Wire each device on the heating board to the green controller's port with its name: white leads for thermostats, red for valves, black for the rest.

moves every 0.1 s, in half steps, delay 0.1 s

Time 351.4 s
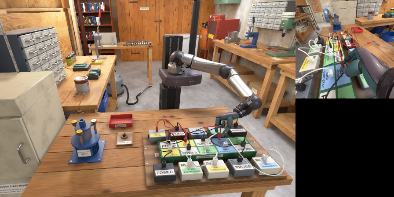C528 R591646430466576445410492543002t515535624i516558625m507545563r490543556l478542551e633598536

R499504502
R507500505
R513500510
R520498514t503515495i502488496
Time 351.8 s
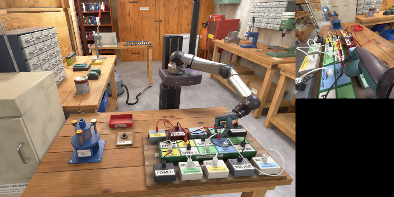C528 R591648430468576444410494543002t515535624i516558625m507545563r490543556l478542551e633598536

R522498515
R515498510t501514496i502487496
hold
R494498500
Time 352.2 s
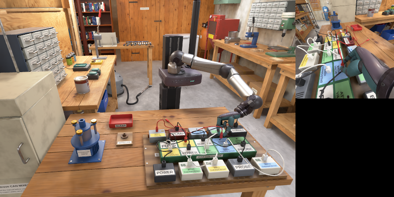C528 R594648432468576444410493543002t516535624i516558625m507545563r490543556l478542551e634598538

R484498496
R484498496t502515495i503485495
hold
hold
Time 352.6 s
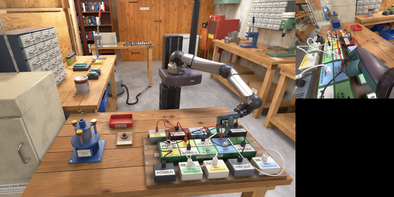C528 R594648431468576444410493543002t515535624i516558625m507545563r490543556l478542551e634598537

hold
hold
hold
hold
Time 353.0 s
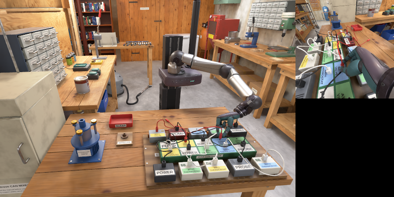C528 R593648431468576444410493543002t515535624i517558626m507545563r490543556l478542551e634598537

hold
R499500502
R499506502502500501500
R499512502
R497510501
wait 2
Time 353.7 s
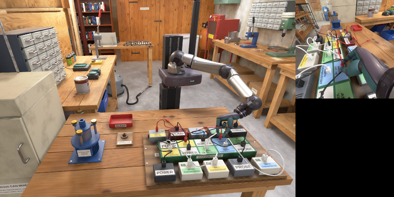C528 R593649431467576445410493543002t515535624i517558626m507545563r490543556l478542551e633599537

hold
hold
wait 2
Rt502523491i503478490m500500501
R499504502t503530487i504471485
